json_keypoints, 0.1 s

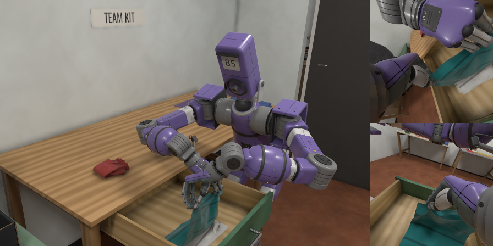R 414 54 845, -36 8 -93, 3 100 7, 0, tips 12 42 125, 21 50 125, 3 53 127, -13 47 122. L 582 65 867, 31 0 -95, 0 100 1, 0, tips 14 -40 125, 22 -52 126, 8 -49 125, -12 -47 121. Base. Camera 1343 557 1491, -77 -54 -35, -58 81 3
{"right": {"points": [456.7, 45.2, 957.3, 413.7, 44.4, 844.8, 414.4, 64.3, 846.2], "thumb": [11.6, 41.7, 124.5], "index": [20.9, 49.6, 125.3], "middle": [3.2, 52.9, 126.9], "ring": [-12.5, 46.8, 121.8]}, "left": {"points": [544.9, 64.4, 981.0, 582.0, 74.9, 867.0, 582.0, 54.9, 866.9], "thumb": [14.4, -40.4, 125.4], "index": [21.7, -52.0, 126.2], "middle": [7.8, -48.9, 125.3], "ring": [-12.3, -47.2, 121.4]}, "base": [0.0, 0.0, 0.000]}

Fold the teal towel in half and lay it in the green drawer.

{"right": {"points": [457.8, 21.9, 969.0, 413.9, 20.5, 856.9, 414.5, 40.5, 858.2], "thumb": [19.6, 77.4, 105.7], "index": [18.7, 30.5, 115.4], "middle": [4.9, 38.4, 119.3], "ring": [-12.6, 48.0, 122.0]}, "left": {"points": [544.9, 38.5, 994.0, 582.2, 48.9, 880.0, 582.1, 28.9, 879.9], "thumb": [19.8, -78.1, 105.9], "index": [18.9, -29.4, 115.3], "middle": [4.7, -38.5, 119.4], "ring": [-12.3, -47.0, 121.1]}, "base": [0.0, -0.1, 0.000]}
